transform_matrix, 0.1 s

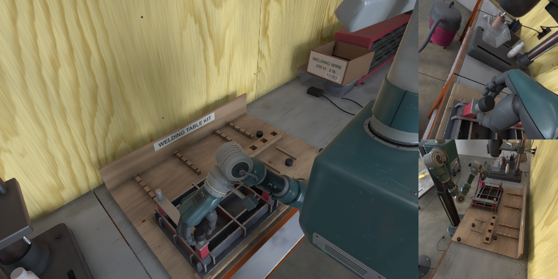R 325 160 156, 0 5 -100, 32 95 4, 32, tips 15 22 124, 24 69 126, 5 68 125, -10 42 56, -22 41 52. Base. Camera 25 371 749, 58 -53 -62, -70 -71 -6
matrix: -0.947 0.321 -0.004 0.325 0.321 0.946 0.046 0.160 0.019 0.043 -0.999 0.156; gripper: 0.032; thumb: 0.015 0.022 0.124; index: 0.024 0.069 0.126; middle: 0.005 0.068 0.125; ring: -0.010 0.042 0.056; little: -0.022 0.041 0.052
base: 0.000 0.000 0.000

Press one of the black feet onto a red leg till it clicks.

matrix: -0.947 0.320 -0.004 0.325 0.320 0.946 0.047 0.160 0.019 0.043 -0.999 0.157; gripper: 0.040; thumb: 0.015 0.018 0.124; index: 0.024 0.074 0.125; middle: 0.006 0.075 0.125; ring: -0.010 0.041 0.061; little: -0.022 0.039 0.055
